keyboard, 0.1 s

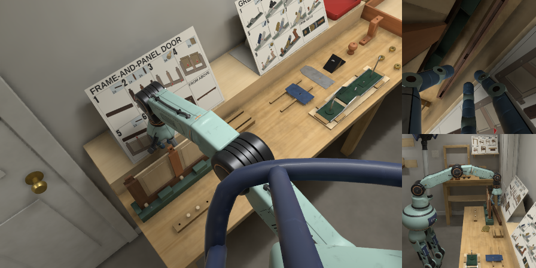R -206 899 581, -3 100 4, -72 -5 70, 29, tips 0 -34 146, 11 12 155, -16 8 156. Base. Camera 1890, -8 82 56, 100 10 0

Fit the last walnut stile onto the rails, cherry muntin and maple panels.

> a1 f7 w1 i1 e1 j1 x1 thumb 0 1 0
